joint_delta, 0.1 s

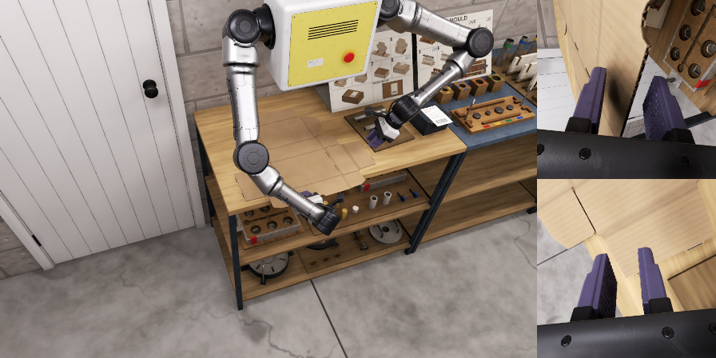R joints -43 68 -80 132 -60 -42 43, -130 -212 109, 14 48 -87, 96 -29 0, 24. L joints -41 13 -92 56 -99 -104 47, -226 96 -4, 90 2 -43, -43 -1 -90, 38. Torso joints 691. Base. Camera -1050 548 1153, 62 -23 -75, -34 -94 1

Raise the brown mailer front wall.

R500500500500501500500500 L512519502546499513473500 B500500500
